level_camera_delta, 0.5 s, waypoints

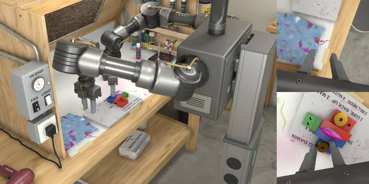R -133 969 1534, 0 100 0, 13 0 -99, 31. L -214 880 1262, 0 100 0, 81 0 -58, 35. Base. Camera 1025, 0 53 85, 100 1 0

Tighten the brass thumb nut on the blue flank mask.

R500491500500360500500 L500500500500501500500 B500500500
